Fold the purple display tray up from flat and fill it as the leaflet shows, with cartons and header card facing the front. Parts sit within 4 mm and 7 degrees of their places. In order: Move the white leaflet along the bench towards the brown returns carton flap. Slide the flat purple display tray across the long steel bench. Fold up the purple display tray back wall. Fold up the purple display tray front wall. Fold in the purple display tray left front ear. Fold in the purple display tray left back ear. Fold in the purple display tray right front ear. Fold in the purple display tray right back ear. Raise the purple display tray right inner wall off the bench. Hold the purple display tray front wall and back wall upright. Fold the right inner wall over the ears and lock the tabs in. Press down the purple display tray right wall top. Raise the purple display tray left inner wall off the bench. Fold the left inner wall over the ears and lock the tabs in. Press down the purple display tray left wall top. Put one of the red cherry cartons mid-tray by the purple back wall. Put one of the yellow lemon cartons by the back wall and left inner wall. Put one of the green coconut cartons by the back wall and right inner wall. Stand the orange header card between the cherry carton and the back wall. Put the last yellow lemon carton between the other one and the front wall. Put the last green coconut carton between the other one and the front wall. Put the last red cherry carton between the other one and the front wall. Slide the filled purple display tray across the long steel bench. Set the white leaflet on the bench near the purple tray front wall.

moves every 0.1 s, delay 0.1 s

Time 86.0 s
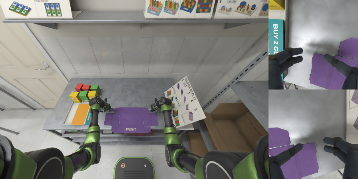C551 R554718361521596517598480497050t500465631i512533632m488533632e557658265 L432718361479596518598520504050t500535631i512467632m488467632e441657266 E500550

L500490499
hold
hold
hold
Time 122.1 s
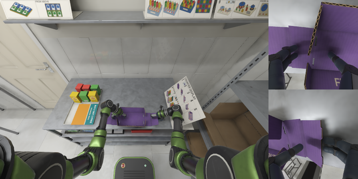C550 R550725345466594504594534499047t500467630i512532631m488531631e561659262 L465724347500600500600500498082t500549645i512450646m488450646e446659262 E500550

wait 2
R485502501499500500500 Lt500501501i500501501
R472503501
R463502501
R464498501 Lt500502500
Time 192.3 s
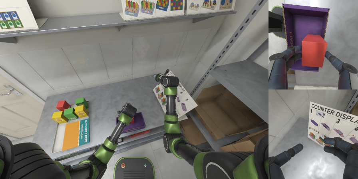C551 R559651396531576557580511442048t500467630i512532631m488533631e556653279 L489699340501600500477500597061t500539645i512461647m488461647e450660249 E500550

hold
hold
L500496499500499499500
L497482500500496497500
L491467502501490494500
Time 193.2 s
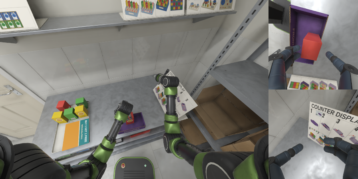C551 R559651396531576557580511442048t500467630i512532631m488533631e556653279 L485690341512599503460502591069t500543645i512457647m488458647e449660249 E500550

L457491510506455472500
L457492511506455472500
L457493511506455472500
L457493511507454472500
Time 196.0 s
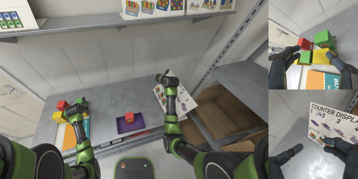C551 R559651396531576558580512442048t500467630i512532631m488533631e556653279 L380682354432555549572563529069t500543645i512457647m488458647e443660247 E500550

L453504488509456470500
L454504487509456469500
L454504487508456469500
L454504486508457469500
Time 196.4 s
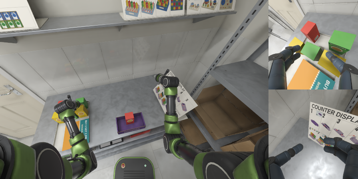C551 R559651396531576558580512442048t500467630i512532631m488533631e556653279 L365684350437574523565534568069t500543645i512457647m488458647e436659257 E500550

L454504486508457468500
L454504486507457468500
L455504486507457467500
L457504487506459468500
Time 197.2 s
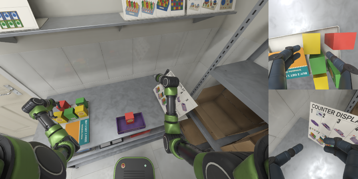C551 R559650396531576558580512442048t500467630i512532631m488533631e557653279 L339688342492600500494500600069t500543645i512457647m488458647e411649271 E500550

hold
hold
hold
hold
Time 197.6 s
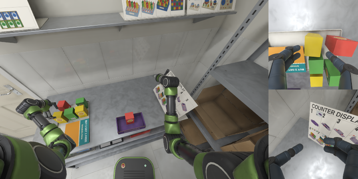C551 R559650396531576558580512442048t500467630i512532631m488533631e557653279 L336688341500600500484500599069t500543645i512457647m488458647e407647272 E500550

hold
hold
hold
L502499499
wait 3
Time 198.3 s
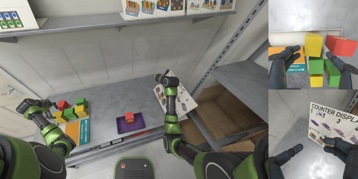C551 R559650396531576558580512442048t500467630i512532631m488533631e557653279 L337688341500600500484500599069t500543645i512457647m488458647e407647272 E500550

L500514498
L498528498
L499535498
L499531498
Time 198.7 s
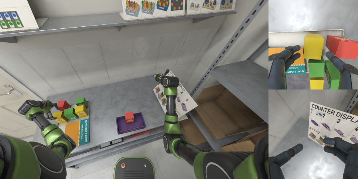C551 R559650396531576558580512442048t500467630i512532631m488533631e556653279 L336694341500600500484500599069t500543645i512457647m488458647e407647271 E500550

L500521499
L501512499
L501504499
hold
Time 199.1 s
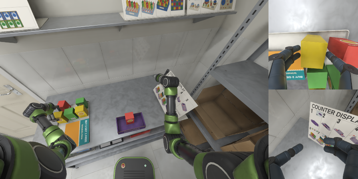C551 R559650396531576558580512442048t500467630i512532631m488533631e557653279 L336701341500600500484500599069t500543645i512457647m488458647e408647271 E500550

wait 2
Lt500495500i500505500m500505500
L501499499
Lt500495500
Lt500495500i500505500m500505500
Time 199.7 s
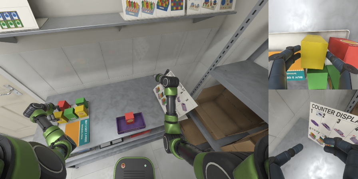C551 R559650396531576558580512442048t500467630i512532631m488533631e557653279 L336701341500600500484500599062t500540645i512460647m488461647e408648271 E500550

Lt500495500i500505500m500505500
Lt500495500i500505500m500505500
Lt500498499i500502499m500502499
Lt500492499i500506499m500506499
Lt500486497i500511498m500511498
Lt500484497i500512498m500512498
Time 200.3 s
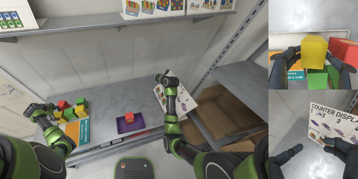C551 R559650396531576558580512442048t500467630i512532631m488533631e557653279 L336701341500600500484500599053t500535645i512465647m488465647e408648271 E500550

L501490499t500484497i500513498m500513498
L501476499
L501460499500506507500
L502447499500515518500
L504443499499524529500
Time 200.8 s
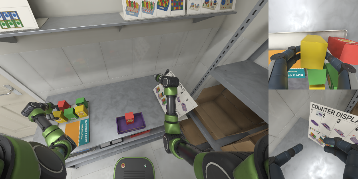C551 R559650396531576558580512442048t500467630i512532631m488533631e557653279 L336696341499600500485500599052t500534645i512465647m488465647e408648271 E500550

L506444499498530536500
L506448498496532539500
L507452498494534540500
L510457498492534539500
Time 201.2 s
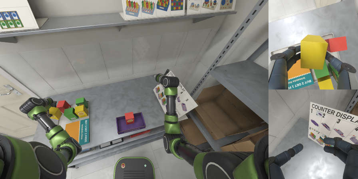C551 R559650396531576558580512442048t500467630i512532631m488533631e556653279 L336679341465594503514501599052t500534645i512465647m488465647e416652268 E500550

L516463497490535538500
L524471496488536537500
L533479495486537536500
L541487495485537534500
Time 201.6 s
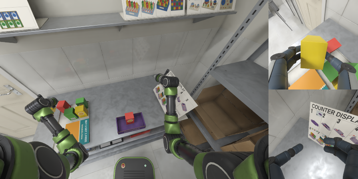C551 R559650396531576558580512442048t500467630i512532631m488533631e557653279 L339666341433573515545524586052t500534645i512465647m488465647e426656262 E500550

L547493495483538533500
L551498494482538532500
L552500494481539531500
L553501494481540530500
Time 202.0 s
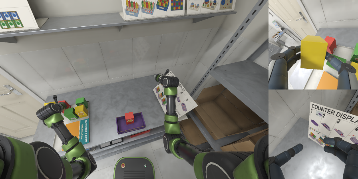C551 R559650396531576558580512442048t500467630i512532631m488533631e556653279 L352663340420549535560557556052t500534645i512465647m488465647e438660251 E500550

L553500494481540530500
L553500494481540529500
L553500494481540529500
L552500494481541529500
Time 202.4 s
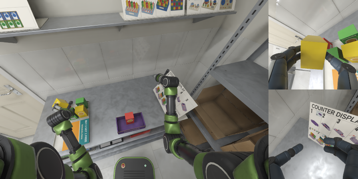C551 R559650396531576558580512442048t500467630i512532631m488533631e556653279 L369663339428534560553584516052t500534645i512465647m488465647e449661239 E500550

L552500494481541529500
L551499494482542528500
L551499494483542528500
L550499495483542527500
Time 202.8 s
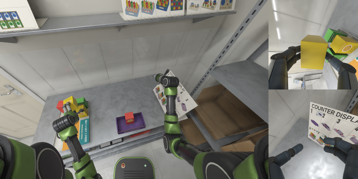C551 R559651396531576558580512442048t500467630i512532631m488533631e556653279 L386663338450530581522595479052t500534645i512465647m488465647e455659229 E500550

L550499495484543527500
L550499496484543527500
L549498496485543527500
L549499496486544527500
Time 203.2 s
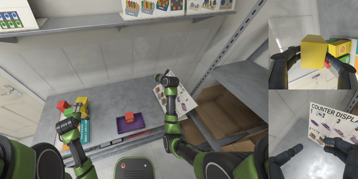C551 R559651397531576558580512442048t500467630i512532631m488533631e556653279 L402663337482536591480590461052t500534645i512465647m488465647e457658224 E500550

L548499496486544527500
L547501496487544527500
L546502497487544527500
L546503498488545527500
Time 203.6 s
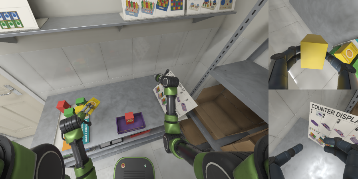C551 R559651397531576558580512442048t500467630i512532631m488533631e556653279 L418663337512550586437571468052t500534645i512465647m488465647e455658222 E500550

L545503498488545526500
L544503498489545526500
L544503498489545526500
L544503498490545526500
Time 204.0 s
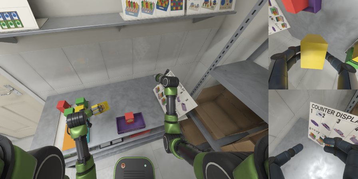C551 R559651397531576558580512442048t500467630i512532631m488533631e556653279 L433665336533567566411546498052t500534645i512465647m488465647e450659225 E500550

L544503499490545526500
L544503499491545526500
L544503499491546526500
L543503498491546526500
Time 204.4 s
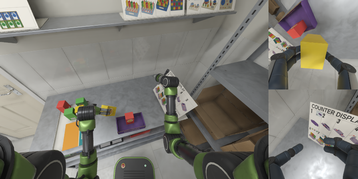C551 R559651396531576558580512442048t500467630i512532631m488533631e556653279 L447667335537584539410521539052t500534645i512465647m488465647e446660232 E500550

L543503498491546526500
L543504498492545526500
L543504498492544525500
L539503498493540523500
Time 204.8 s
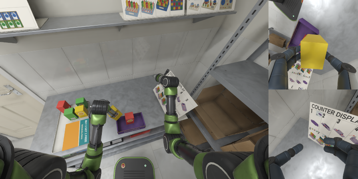C551 R559651396531576558580512442048t500467630i512532631m488533631e556653279 L461668334524596514437504577052t500534645i512465647m488465647e446661241 E500550

L532502498494533519500
L522501498496523514500
L513500498498514508500
L506500498499507504500
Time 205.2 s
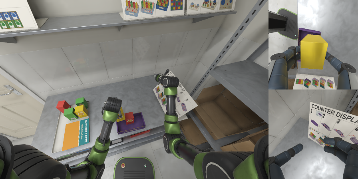C551 R559651396531576558580512442048t500467630i512532631m488533631e556653279 L471670334503600501471500596052t500534645i512465647m488465647e448660248 E500550

hold
hold
hold
hold
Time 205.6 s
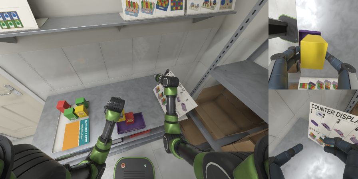C551 R559651396531576558580512442048t500467630i512532631m488533631e556653279 L473670334500600500477500597052t500534645i512465647m488465647e449660249 E500550

hold
L499499499
L498499499
hold
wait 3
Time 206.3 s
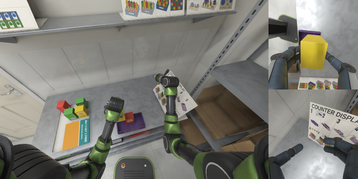C551 R559651396531576558580512442048t500467630i512532631m488533631e556653279 L472670334500600500477500597052t500534645i512465647m488465647e449660249 E500550

L500510498
L500520498
L500527498
L500526499
L500518499
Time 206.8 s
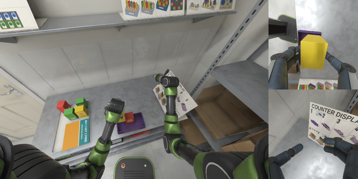C551 R559651396531576558580512442048t500467630i512532631m488533631e556653279 L472675334500600500477500597052t500534645i512465647m488465647e447661246 E500550

L499511499
hold
L500501499
hold
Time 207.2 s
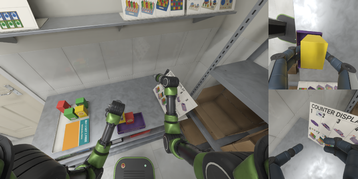C551 R559651396531576558580512442048t500467630i512532631m488533631e556653279 L472680334500600500477500597052t500534645i512465647m488465647e446661244 E500550

hold
hold
L500506499
L499513499
L499520499
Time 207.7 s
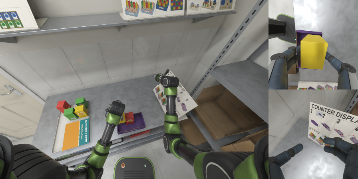C551 R559651396531576558580512442048t500467630i512532631m488533631e556653279 L472680334500600500477500597052t500534645i512465647m488465647e446661244 E500550

L499524499
L500532498
L500540499
L499540502
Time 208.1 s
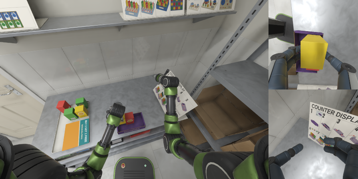C551 R559651396531576558580512442048t500467630i512532631m488533631e556653279 L472688334500600500477500597052t500534645i512465647m488465647e445661241 E500550

L498534505
L498523505
L499514503
hold
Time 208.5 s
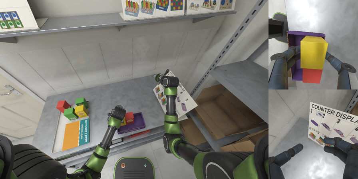C551 R559651396531576558580512442048t500467630i512532631m488533631e556653279 L472700335500600500477500597052t500534645i512465647m488465647e444661239 E500550

hold
hold
Lt500488498i500510498m500510498
Lt500496500i500503500m500503500
Lt500501500i500499500m500499500
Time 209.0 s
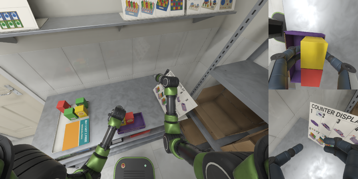C551 R559651396531576558580512442048t500467630i512532631m488533631e556653279 L472701336500600500477500597052t500534645i512465647m488465647e444661239 E500550

Lt500502500i500498500m500498500
Lt500503500i500497500m500497500
Lt500503500i500496500m500496500
Lt500507500i500494500m500494500
Lm500496500
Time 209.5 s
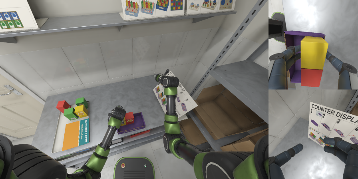C551 R559651396531576558580512442048t500467630i512532631m488533631e556653279 L472701336500600500477500597059t500538645i512462647m488462647e444661239 E500550

Lt500504500i500497500
hold
L499497499500499500500
L498481499500498499500
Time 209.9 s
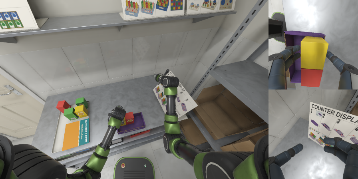C551 R559651396531576558580512442048t500467630i512532631m488533631e556653279 L472701336500600500477500597069t500544645i512457647m488458647e444661239 E500550

L496464501501494496500
L489458505504483490500
L480463508507470483500
L474474510509461478500
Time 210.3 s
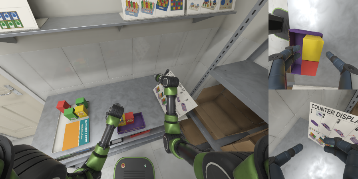C551 R559651396531576558580512442048t500467630i512532631m488533631e556653279 L470692337506600503467499594069t500544645i512457647m488458647e445661240 E500550

L470481512510456475500
L470485513511455474500
L469486513512455474500
L470487513512456474500
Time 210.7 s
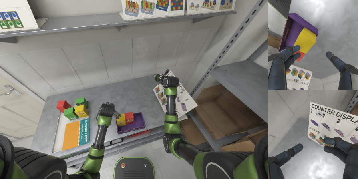C551 R559650396531576558580512442048t500467630i512532631m488533631e556653279 L462685341527594521428505569069t500544645i512457647m488458647e445660237 E500550

L470488513513456475500
L469488514513456474500
L468488514514456474500
L468487514515456474500
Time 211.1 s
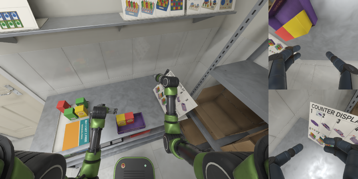C551 R559651396531576558580512442048t500467630i512532631m488533631e556653279 L452681346535580549407522530069t500544645i512457647m488458647e445660232 E500550

L468488514515456474500
L467488514516456474500
L466490513516456474500
L465492511517456474500
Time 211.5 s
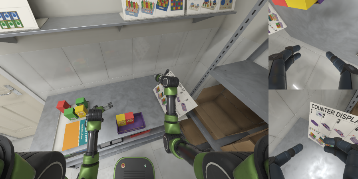C551 R559651396531576558580512442048t500467630i512532631m488533631e556653279 L442677352525560576412547492069t500544645i512457647m488458647e446660228 E500550

L464494510517457474500
L462497508517457474500
L460498506517457474500
L460500505518457474500
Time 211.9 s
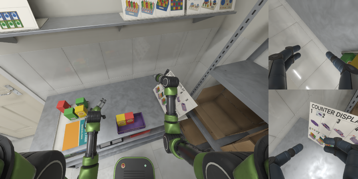C551 R559651397531576558580512442048t500467630i512532631m488533631e556653279 L430675356499541591440573467069t500544645i512457647m488458647e447659226 E500550

L460500505518457474500
L460500505519457474500
L460500505520456475500
L460500505520456475500
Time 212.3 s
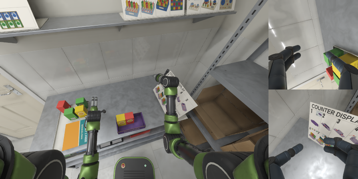C551 R559650397531576558580512442048t500467630i512532631m488533631e556653279 L416675358465527590481592465069t500544645i512457647m488458647e447660228 E500550

L460500505521457476500
L460500506521457476500
L461500506522457477500
L462501505522457477500
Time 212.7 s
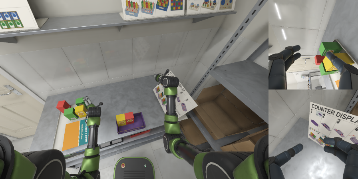C551 R559651396531576558580512442048t500467630i512532631m488533631e556653279 L402675359433522571518597487069t500544645i512457647m488458647e446660236 E500550

L463503503522457477500
L463506500522457477500
L464509497522457477500
L465511495521457478500
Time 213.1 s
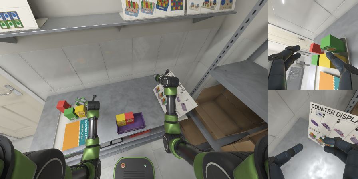C551 R559651396531576558580512442048t500467630i512532631m488533631e556653279 L390676359413528540539589524069t500544645i512457647m488458647e445660247 E500550

L466513493521456478500
L467514493521456479500
L467514492521455480500
L467514492521455480500
